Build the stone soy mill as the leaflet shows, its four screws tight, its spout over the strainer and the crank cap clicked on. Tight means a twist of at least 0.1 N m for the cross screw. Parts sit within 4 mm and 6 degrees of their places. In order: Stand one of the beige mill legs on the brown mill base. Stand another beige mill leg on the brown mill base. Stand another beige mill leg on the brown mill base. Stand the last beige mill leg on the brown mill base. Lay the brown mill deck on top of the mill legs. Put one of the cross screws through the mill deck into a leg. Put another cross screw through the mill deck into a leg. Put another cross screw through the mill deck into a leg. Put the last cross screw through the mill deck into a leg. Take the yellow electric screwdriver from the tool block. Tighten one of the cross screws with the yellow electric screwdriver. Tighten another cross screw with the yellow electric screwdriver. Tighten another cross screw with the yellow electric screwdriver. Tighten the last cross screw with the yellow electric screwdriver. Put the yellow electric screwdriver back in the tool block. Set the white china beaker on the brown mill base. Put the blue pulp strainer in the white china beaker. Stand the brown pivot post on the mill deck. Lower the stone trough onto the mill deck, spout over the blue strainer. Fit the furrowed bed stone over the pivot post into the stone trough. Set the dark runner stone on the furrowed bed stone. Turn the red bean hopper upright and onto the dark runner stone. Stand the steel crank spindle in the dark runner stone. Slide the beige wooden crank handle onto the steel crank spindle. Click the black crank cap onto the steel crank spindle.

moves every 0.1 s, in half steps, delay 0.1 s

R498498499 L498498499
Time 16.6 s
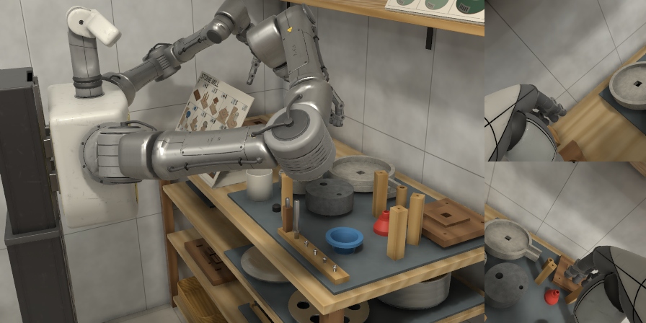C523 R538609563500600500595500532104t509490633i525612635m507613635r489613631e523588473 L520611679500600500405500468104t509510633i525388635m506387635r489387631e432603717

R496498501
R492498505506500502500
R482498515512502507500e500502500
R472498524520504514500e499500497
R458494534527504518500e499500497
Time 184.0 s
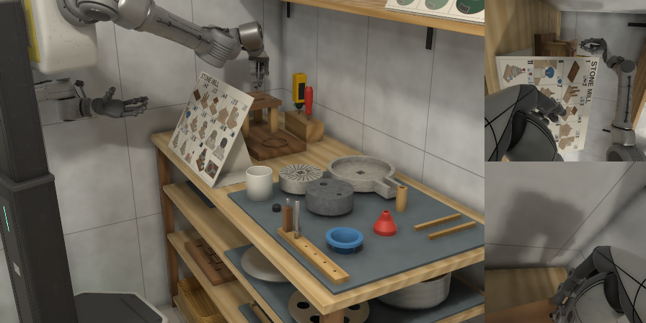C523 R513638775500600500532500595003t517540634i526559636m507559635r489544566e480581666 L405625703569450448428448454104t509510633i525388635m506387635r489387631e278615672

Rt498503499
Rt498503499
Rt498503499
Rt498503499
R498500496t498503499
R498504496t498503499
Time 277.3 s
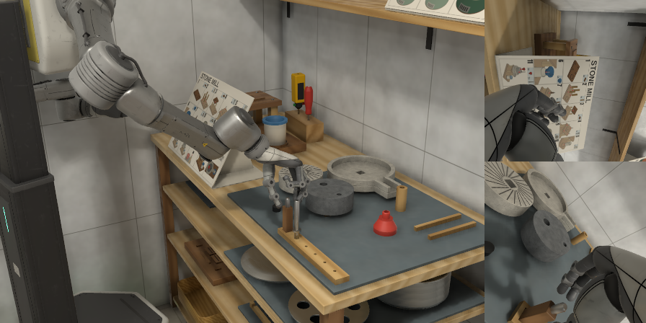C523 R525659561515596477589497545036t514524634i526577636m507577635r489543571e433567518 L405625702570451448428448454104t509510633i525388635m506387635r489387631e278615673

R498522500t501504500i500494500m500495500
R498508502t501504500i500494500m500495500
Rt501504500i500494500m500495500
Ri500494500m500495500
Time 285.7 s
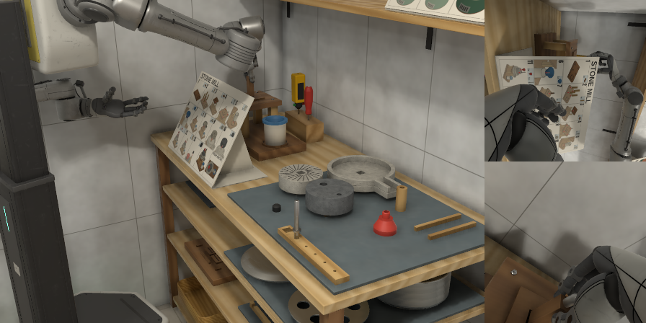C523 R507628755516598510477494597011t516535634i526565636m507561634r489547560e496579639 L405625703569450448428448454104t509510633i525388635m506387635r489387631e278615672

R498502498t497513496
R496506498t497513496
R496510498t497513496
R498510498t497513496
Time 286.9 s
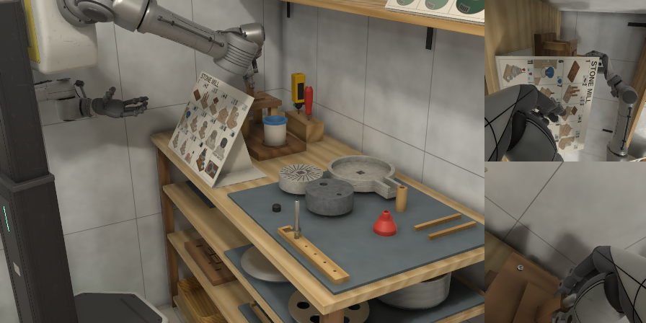C523 R507633755515598510477493597011t516535634i526565636m507561634r489547560e495582639 L405625703569450448428448454104t509510633i525388635m506387635r489387631e278615672

Rt497515495i497486495m500499500
R498498500500500500500t497517494i497485495
Rt498519493i497484494m500497499
R500498498t498519493
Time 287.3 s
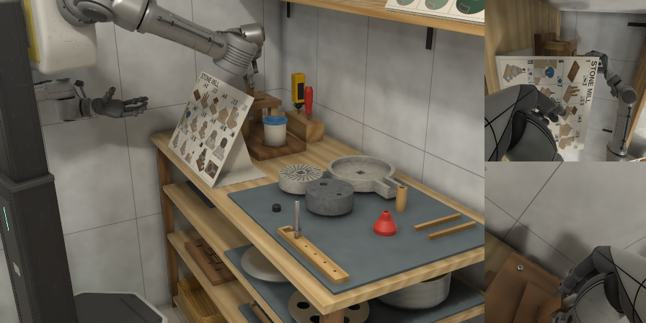C523 R507633755515598510478493597011t516536634i526565636m507561635r489547560e495582639 L405625703569450448428448454104t509510633i525388635m506387635r489387631e278615672

Rt498520493i497483493m500496498
Rt498520493m500497499
Rt498520493
Rt498519493i497484494
R498498498t499509498i498492498m500499500
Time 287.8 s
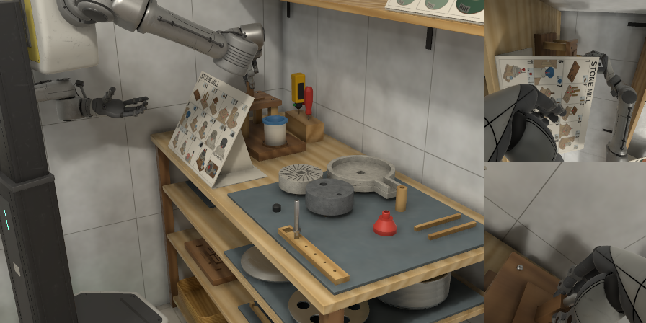C523 R507633755515598510478493597010t516536634i526564636m507560634r489547560e495582639 L405625703569450448428448454104t509510633i525388635m506387635r489387631e278615672

R498496498t500499500i499500500m500500499
Ri499501500m500501500
Rm500501500
R498496498t500500499i500501499m500502500
Rt500499500m500503500
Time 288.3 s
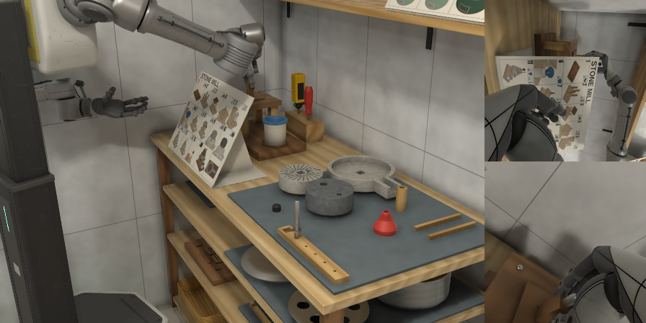C523 R507633755515598510478493597014t516534634i526566636m507561634r489547560e495582639 L405625703569450448428448454104t509510633i525388635m506387635r489387631e278615672

Rt499495500i500505499m500507500r500499501
Rt498491501i500510500m500512501r500498505
R498484498t498491500m500512501r500497507
R498462500t499495500r500497507
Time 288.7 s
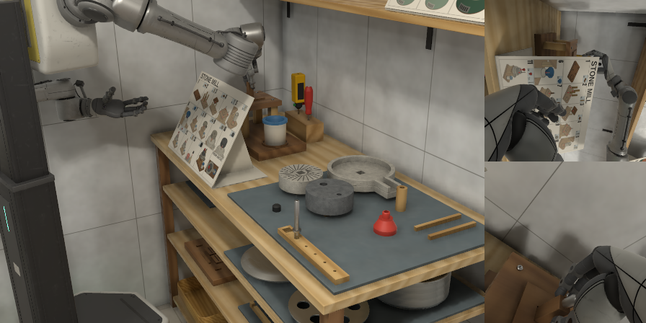C523 R507633755515598510478493597028t515527634i526573636m507570635r489545563e495581639 L405625703569450448428448454104t509510633i525388635m506387635r489387631e278615672

R498446500t500499500i499501500r500499506
R498444498t500502500i499499500r500500504
R494450495500502498500t500500501i500501500m500501500
R489460491t500499500i500501500
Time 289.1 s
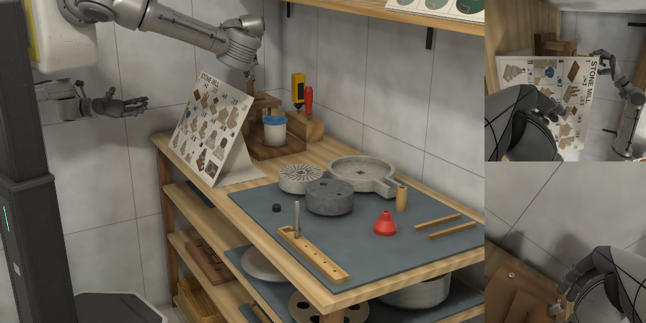C523 R507623755515598510478493597035t514525634i525576636m507576635r489543570e498577638 L405625703569450448428448454104t509510633i525388635m506387635r489387631e278615672

R477464484501506494500t500499500m500501500r500500501
R462464475503508492500
R455468470
R457478471500500502500
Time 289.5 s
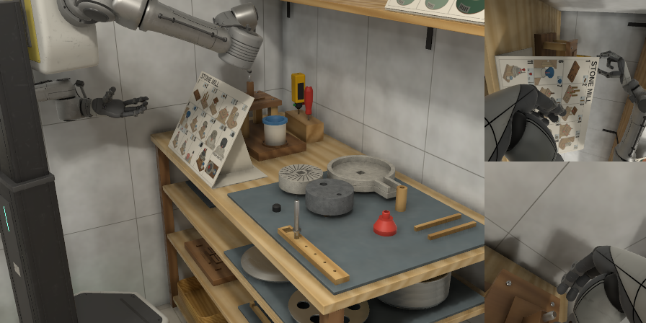C523 R503616752520597511481493598037t514524634i526577636m507577635r489544571e498577635 L405625703569450448428448454104t509510633i525388635m506387635r489387631e278615672

R464490477497494506500
R473496484497492508500
R483498491497494506500
hold
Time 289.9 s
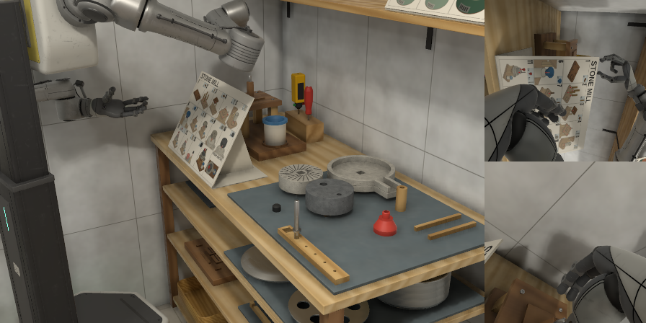C523 R495613747517598511479493598037t514524634i526577636m507577635r489544571e499577631 L405625703569450448428448454104t509510633i525388635m506387635r489387631e278615672

hold
hold
B500497498
R498498498 B501490492
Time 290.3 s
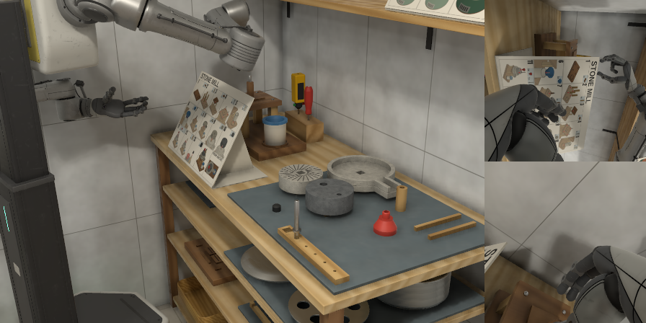C523 R494613746515598510478494597037t514524634i526577636m507577635r489544571e500577630 L405625703569450448428448454104t509510633i525388635m506387635r489387631e279615672

B503480484
B504470476
B505460469
B505451462
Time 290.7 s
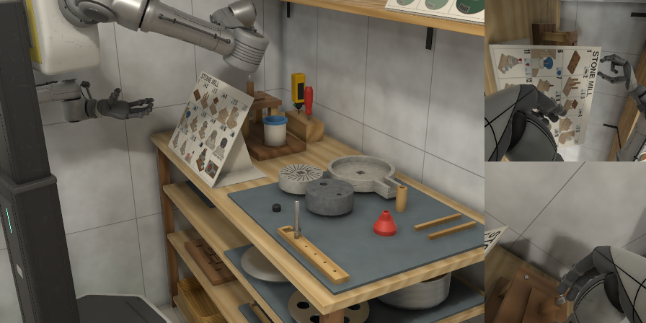C523 R506613733516598509483494598037t514524634i526577636m507577635r489544571e507577613 L415626694567450444426448458104t509510633i525388635m506387635r489387631e289615669

B505444456
B506439452
B506434448
B506431446
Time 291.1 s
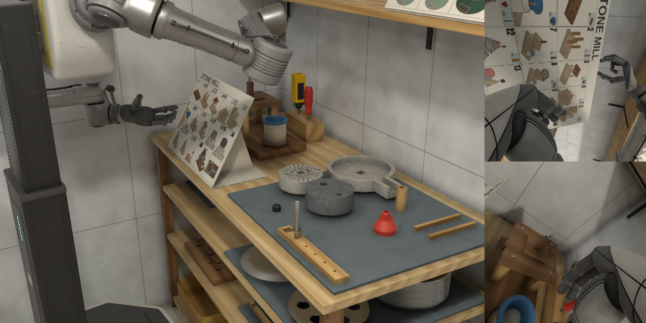C523 R534613695517598507496494600037t514524634i526577636m507577635r489544571e519577575 L438625668559450436421448468104t509510633i525388635m506387635r489387631e311615660

B506429444
B507429444
B506431446
B506436449
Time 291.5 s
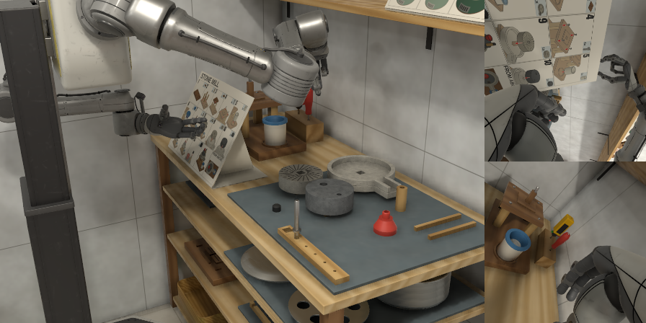C523 R558613651518598504511494599037t514524634i526577636m507577635r489544571e525577540 L459625638549450428417448480104t509510633i525388635m506387635r489387631e329615650

B506441453
B506447458
B505454464
B504464471
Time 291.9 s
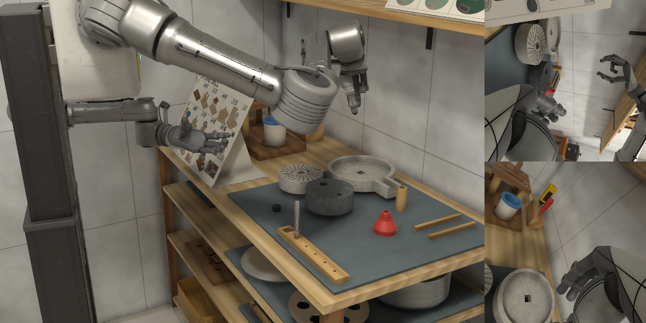C523 R574613604518598502524493597037t514524634i526577636m507577635r489544571e527577499 L475625605539451422415448491104t509510633i525388635m506387635r489387631e348615636

B503473479
B502483487
hold
hold
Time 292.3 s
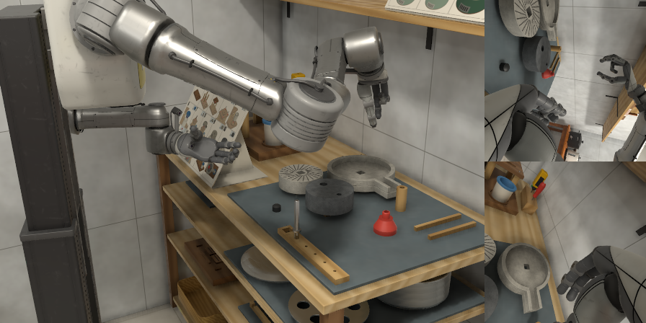C523 R580613581518598501531493595037t514524634i526577636m507577635r489544571e526577480 L481625588533451420415448497104t509510633i525388635m506387635r489387631e356615628

hold
hold
hold
hold
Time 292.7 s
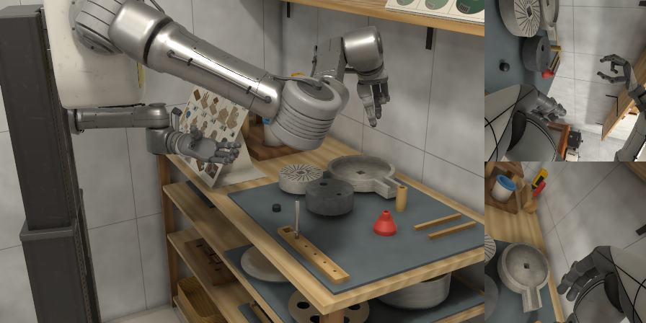C523 R580613582518598501531494595037t514524634i526577636m507577635r489544571e526577480 L481626590533450420415448497104t509510633i525388635m506387635r489387631e356615628

hold
hold
hold
E511499
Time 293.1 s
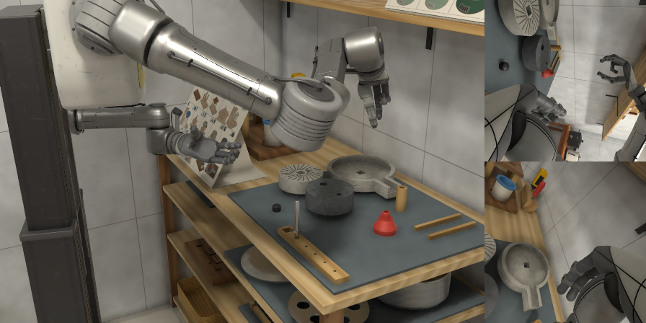C523 R580613582518598501531493595037t514524634i526577636m507577635r489544571e526577480 L481625589533450420415448497104t509510633i525388635m506387635r489387631e356615628

E536497
E566496
E588494
E589494
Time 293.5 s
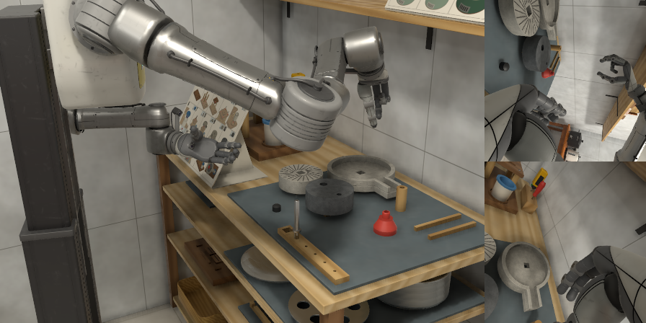C523 R580613582518598501531494595037t514524634i526577636m507577635r489544571e526577480 L481625589533451420415448497104t509510633i525388635m506387635r489387631e356615628

E568495
hold
hold
hold
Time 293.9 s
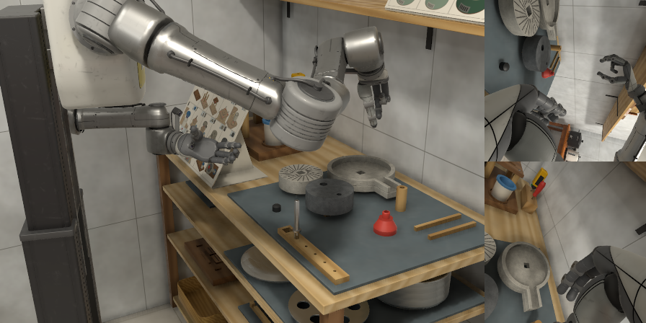C523 R580613582518598501531494595037t514524634i526577636m507577635r489544571e526577480 L481625589533450420415448497104t509510633i525388635m506387635r489387631e356615628

hold
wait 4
Lr499511501
Lr499545493
Li501500500r500564468
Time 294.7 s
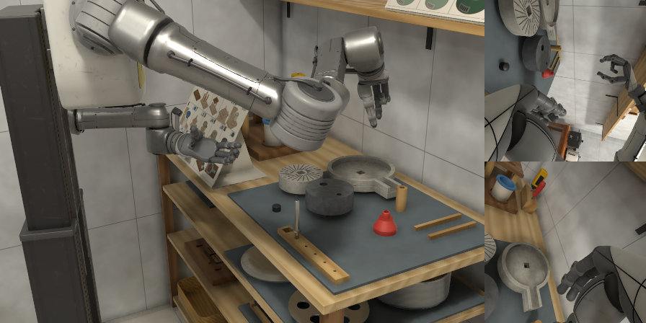C523 R580613582518598501531494595037t514524634i526577636m507577635r489544571e526577480 L481625589533450420415448497104t509510633i525388635m506387635r488389632e356615628

Lr501555443
Lr502526449
hold
hold
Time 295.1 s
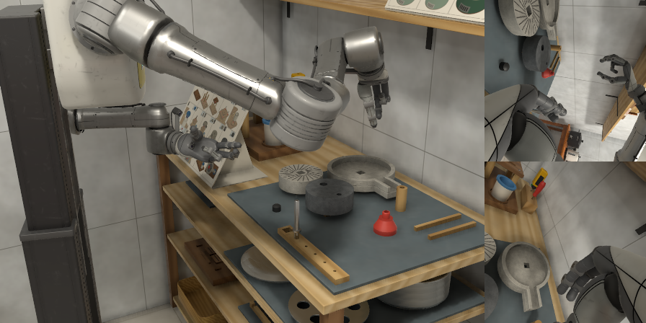C523 R580613582518598501531494595037t514524634i526577636m507577635r489544571e526577480 L481625589533451420415448497104t509510633i526388635m506387635r489457576e356615628

R498502502 L500500502t500498501i500501500r500500497
R498516514 L514500512507504503500t501494501i500504501m500504500
R497536529500500502500 L528500524515508506500t501491501i500508501m500507500
R498554547499498504500 L534496533524512510500t502490500i500510500m500510500
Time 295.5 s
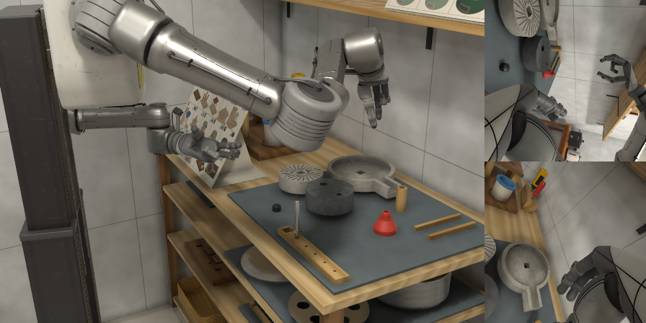C523 R580615584518598501531493595037t514524634i526577636m507577635r489544571e526579483 L483626591532454417416447497101t509507634i526390635m506389635r489457571e359617634

R500566559499498506500 L530492533529514513500t501493500i500511500m500511500e536512569
R499570565499498508500 L525484530533514513500i500509499m500511500e538512555
R497574565500496510500 L525480526534514510500t500498499i500509500m500511500e542514544
R499574565502496510500 L522480525534514510500t501494500i500510500m500511500e550516544
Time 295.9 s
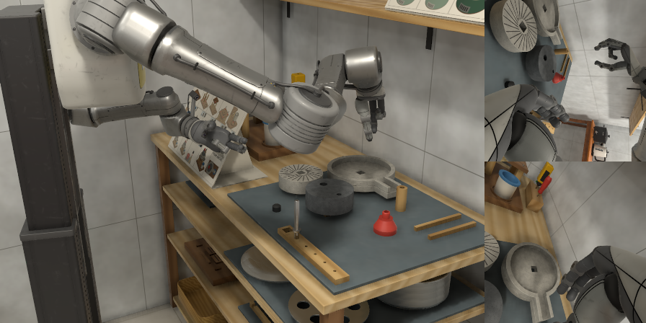C523 R580630596512599500529496596037t514524634i526577636m507577635r489544571e526584497 L490625597526475407420440493079t511498634i526404635m506403635r489457571e367619647

R500572563501498508500 L522480525534514510500t501491500i500511500m500511500e554516544
R500556547501498506500 L517484519526510508500t502490500i500511500m500511500e547512537
R497536529501498504500 L514488510517506505500t502491500i500511500m500511500e538500544
R497526519500500502500 L513490504514504502500t502490500i500505500m500505500e546462626
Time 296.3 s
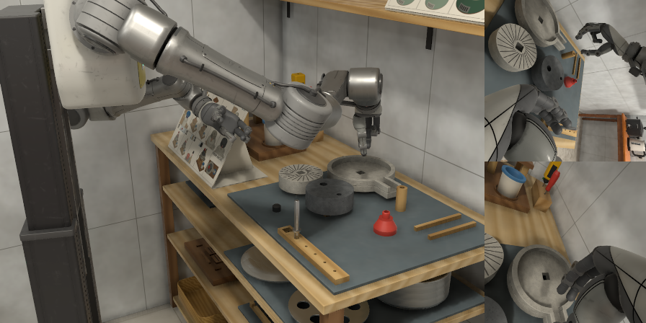C523 R580643607506600500528498596037t514524634i526577636m507577635r489544571e525587508 L494623602519495402423437488059t512490634i526415635m506415635r489457571e375621654

R497524517500500502500 L509490503514506502500t502490500i500504500m500504500e566416698
R499526518501500504500 L503492508512506502500t500498500i500503500m500502500e576400686
R502530522501498504500 L506492513512506502500t501485497i499511498m500511497r500499498e584402646
R500544524501498504500 L514484514521508505500t500499500i500501500m500501500r500499500e617382642
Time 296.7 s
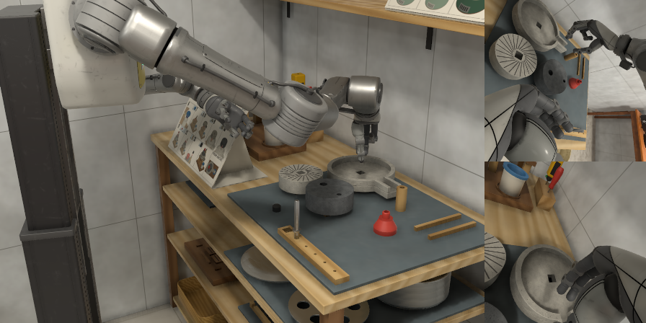C523 R580650612502600500527499596037t514524634i526577636m507577635r489544571e524588517 L496621603515507401424437484041t514480634i526423635m506422635r489457571e391603691

R498558523 L521478517531512505500t500499500m500499500r500500501e651352639
R498554514500500502500 L526476522533512505500t499503501i501494501e659336613
R499540506 L528478524533512505500e649340578
R498520498 L528478524533510503500i500499500e634346550
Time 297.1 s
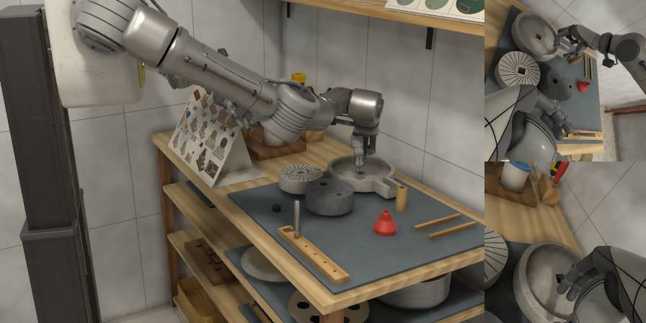C523 R580661617500600500526500597037t514524634i526577636m507577635r489544571e521589526 L500618608507528404425439476037t514477634i526423635m506423635r489457571e421572714

R495506497 L528478522531510501500e620356526
L528480522531510501500e607366510
L532480523533510503500e601376495
Re499496508 L539480526535508502500e589386487
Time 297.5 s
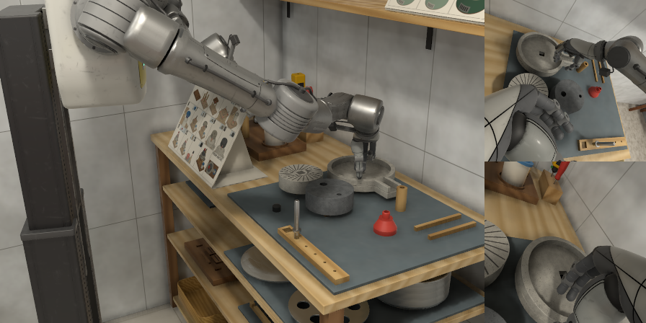C523 R580663617500600500526500597037t514524634i526577636m507577635r489544571e521590527 L506615613501548413423444468037t514476634i526423635m506423635r489457572e443545718

L546480531536508500500e574404481
L552482532540508499500e565428479
L559486535542506497500e563446475
L565490536542502495500e562458473
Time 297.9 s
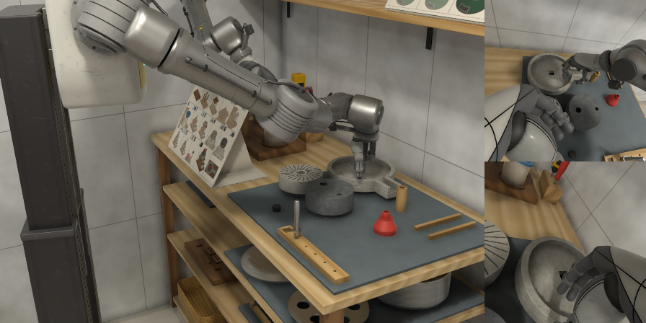C523 R580663617500600500526500597037t514524634i526577636m507577635r489544571e521590527 L517613621498569428421454458037t514476634i526423635m506423635r489457572e455529714

L575496538542498495500e566472471
L582502543542496495500e568480468
L590512544537492494500e569492466
L593520545533488492500e569504464
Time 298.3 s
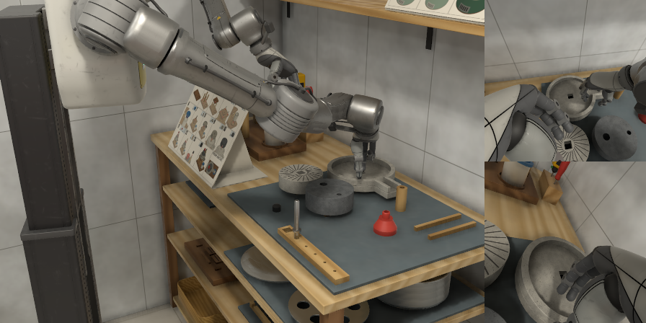C523 R580663617500600500526500596037t514524634i526577636m507577635r489544571e521590527 L531613630501585448421469448037t514476634i526423635m506423635r489457572e465525710

L592530543529484491500e567522462
L592534541525482492500e566528460
L592544539521480492500e566536458
L592548539519478493500
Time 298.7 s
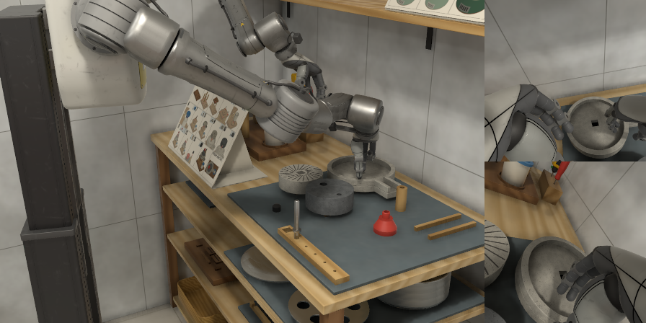C523 R580663617500600500526500596037t514524634i526577636m507577635r489544571e521590526 L551619641510594466426485435037t514476634i526423635m506423635r489457572e477527703

L587556536515478493500
L581558533511478494500e555556454
L552540520507484495500
L517518503
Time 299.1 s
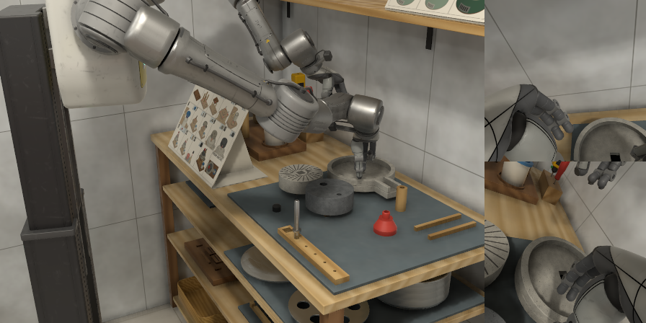C523 R580663617500600500526500596037t514524634i526577636m507577635r489544571e521590527 L571630650518596479436495423037t514476634i526423635m506423635r489457572e489535694

hold
hold
L497498496500500500500
hold
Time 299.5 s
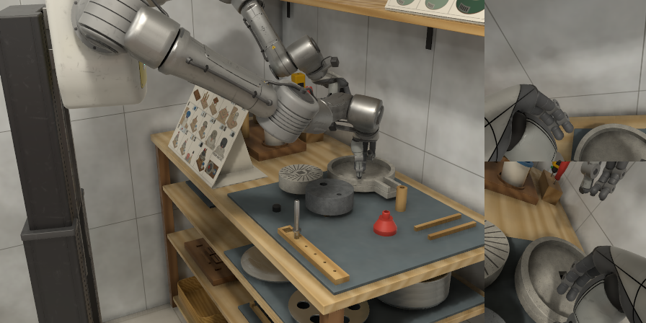C523 R580663617500600500526500596037t514524634i526577636m507577635r489544571e521590526 L573632651520596481439497421037t514476634i526423635m506423635r489457572e490538693

hold
R497498494
L497498496
hold
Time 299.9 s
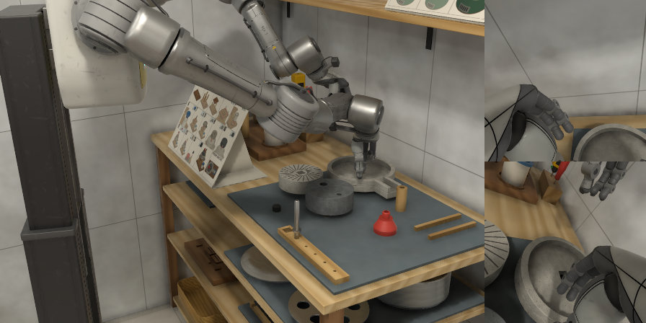C523 R580663617500600500526500597037t514524634i526577636m507577635r489544571e521590526 L573632651520596480439496421037t514476634i526423635m506423635r489457572e490538693

hold
hold
L513516504500496500500
L528536509502492498500
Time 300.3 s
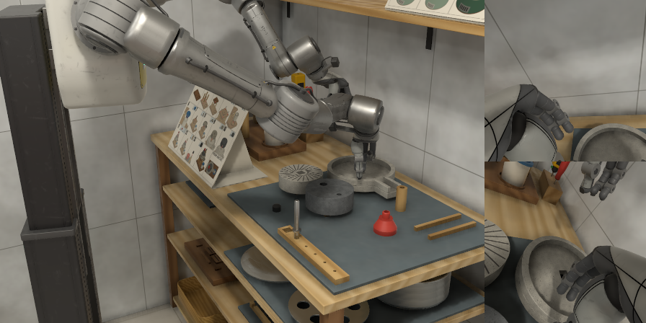C523 R580663617500600500526500596037t514524634i526577636m507577635r489544571e521590526 L574632651520596481439496421037t514476634i526423635m506423635r489457572e491538693

L543556515502488498500
L552566520502484498500e533558456
L557572523501482496500e537564445
L559572523503482495500
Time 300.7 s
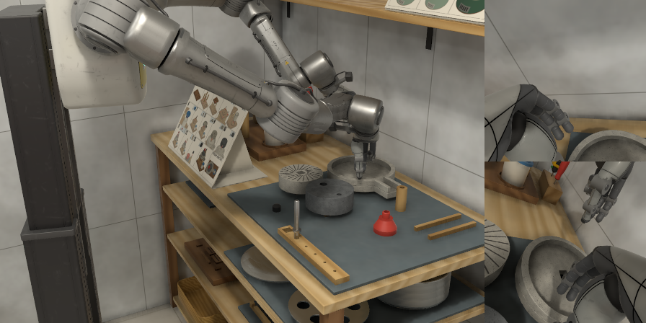C523 R580663617500600500526500596037t514524634i526577636m507577635r489544571e521590526 L584645655522596483446497416037t514476634i526423635m506423635r489457572e495547687

L552570520503484495500
R496500499 L541566515503486495500
R498512498 L526560512501490496500
R495526497t500502500i500497500m500498500 L513556506502494498500t500498500i500502500m500501500e510556452
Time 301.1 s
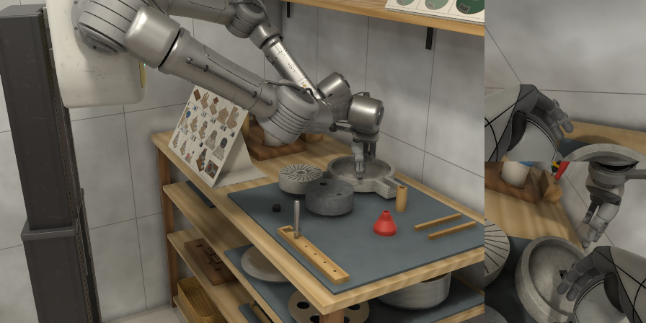C523 R580663617500600500526500597037t514524634i526577636m507577635r489544571e521590526 L594660660525596487456499410037t514476634i526423635m506423635r489457572e501561675

R495532497498500500500t501506500i500494500m500495500 L504550501t501495500i500505500m500504500e507546458
R497528496i500494500 L500538498i500505500e503540467
R497516496t501505500i500494500m500495500 L496524499t501496500i500505500m500504500e502528477
R495506497t501504500i500494500m500495500 Lt501497500i500505500m500504500e502516486
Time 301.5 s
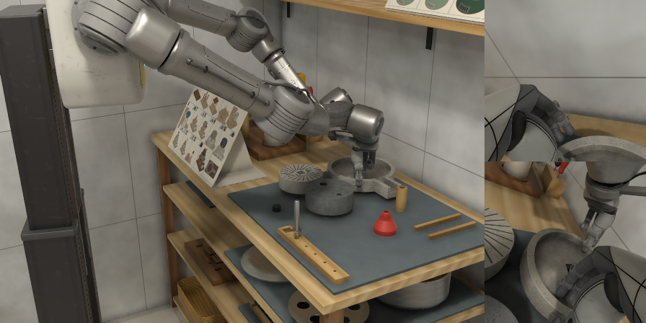C523 R581670617500600500526501597026t515530634i526572636m507572635r489544571e519591531 L596670660526596487457500410028t515472634i526427635m506427635r489457572e502570668

Rt501504500i500494500m500495500 L498498498t500497500i500505500m500504500
Rt501504500i500494500m500495500 Lt501496500i500505500m500504500
Rt501504500i500493500m500495500 Li500505500m500504500
Rt501504500i500493499m500495500 Lt501496500i500505500m500504500
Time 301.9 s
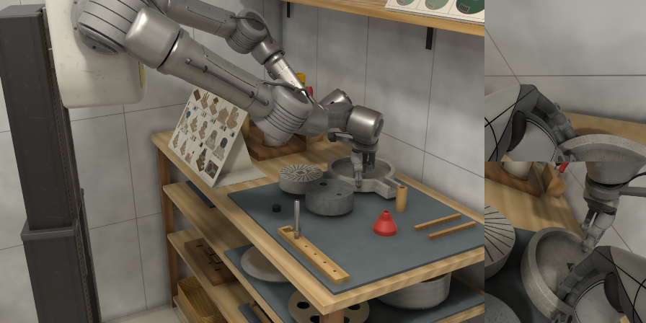C523 R580671617500600500526500597016t516534634i526565636m507566635r489544571e518591532 L596671660526596488457500410020t515468634i526433636m506431635r489457572e502571668

R497498494t501504500i500493499m500495500 Lt501496500i500506500m500504500
Rt500502500i500497499m500495500 Lt501496500i500506500m500504500
Rt501508497i498494498m499496498r500500499 Lt501496500i500501499m500504500
Rt503525489i497486494m499489493r500500497 Lt500501500m500504500
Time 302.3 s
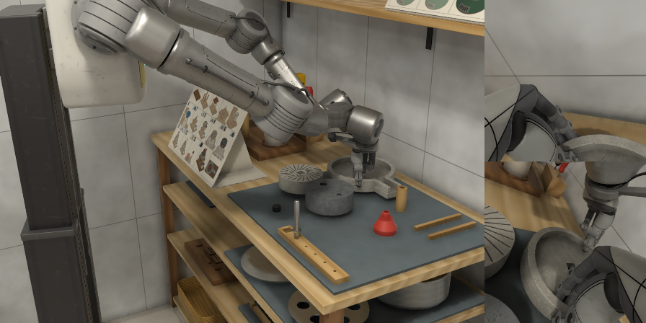C523 R580671617500600500526500597010t516536635i526562636m507563636r489544571e519591532 L596671661526596488457500410012t516465634i526438636m506436635r489457572e502571668

Rt505540480i495478490m498482489 Lt500501500m500504500
Rt506542477i495476488m499480488r500500497 Lt500498500i499502500m501500500
Rt505541478r500500497 Lt502481494i498509497m500506496r500500498
Rt505541478i495477489m503480489r500500497 Lt504465485i497517493m499514492r500500497
